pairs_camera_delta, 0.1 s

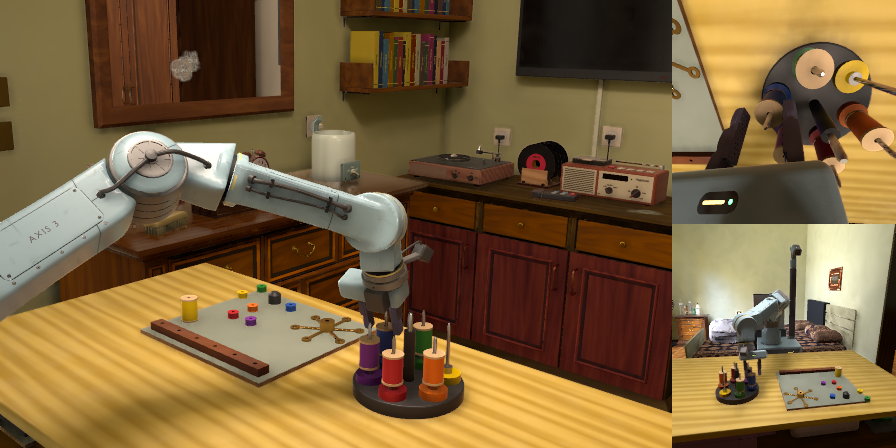R 92 161 1143, 19 85 50, 84 12 -53, 41. Base. Camera 527, 1 -97 -25

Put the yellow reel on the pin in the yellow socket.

position x=+2 y=-10 z=-4 rotation rx=-0.1 ry=+0.0 rz=+0.0
